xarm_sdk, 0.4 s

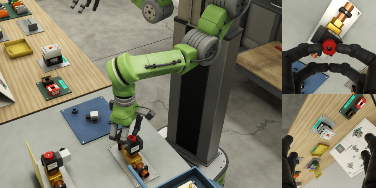R 195 -422 271, 46 -22 -86, 84 43 34, 126, tips 18 -74 147, 18 74 147, -18 74 147, -18 -74 147. L 510 140 102, -1 0 -100, 95 32 0, 19, tips 19 17 131, 18 -17 131, -18 -7 126, -18 7 126. Base. Camera 1005 664 830, -58 -54 -61, -68 73 0
right.set_servo_cartesian([195.4, -421.7, 270.9, 158.7, 22.5, 109.0])
right.set_gripper_position(850)
right.move_thumb(18.4, -73.9, 146.7)
right.move_index(18.4, 73.7, 146.7)
right.move_middle(-18.4, 73.7, 146.7)
right.move_ring(-18.4, -73.7, 146.7)
left.set_servo_cartesian([509.8, 140.3, 101.7, -179.7, -0.2, 108.6])
left.set_gripper_position(125)
left.move_thumb(19.0, 17.4, 130.5)
left.move_index(18.4, -17.1, 130.8)
left.move_middle(-18.4, -7.0, 126.5)
left.move_ring(-18.4, 7.2, 126.5)
base.move(0.0, 0.0, 0.0)

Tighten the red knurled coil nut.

right.set_servo_cartesian([195.6, -421.4, 271.3, 158.7, 22.5, 109.0])
right.move_index(18.4, 73.6, 146.7)
right.move_middle(-18.4, 73.6, 146.7)
right.move_ring(-18.4, -73.6, 146.7)
left.set_servo_cartesian([494.5, 142.9, 101.1, -179.8, 0.1, 55.6])
left.set_gripper_position(24)
left.move_thumb(18.8, 11.0, 127.6)
left.move_index(18.4, -6.2, 126.1)
left.move_middle(-18.4, -6.1, 126.2)
left.move_ring(-18.4, 7.2, 126.3)
base.move(-0.1, 0.1, 0.0)
